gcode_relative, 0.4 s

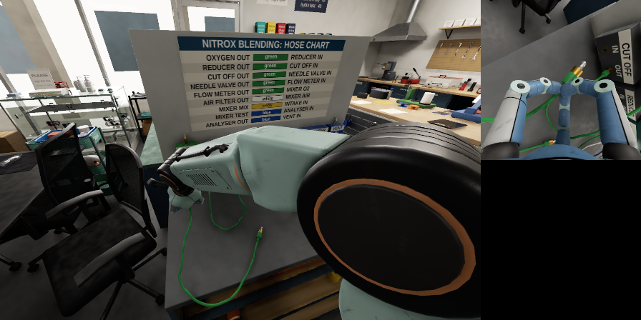R 536 231 128, 51 7 -86, 52 -82 25, 0, tips 0 -7 133, 7 4 128, -4 10 134. Base. Head -17 32. Camera 69 183 562, 81 -25 -53, -30 -95 0

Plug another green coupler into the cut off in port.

G91 G1 X69.8 Y-17.2 Z-47.8 A-1.1 B3.1 C-12.7 S13.6
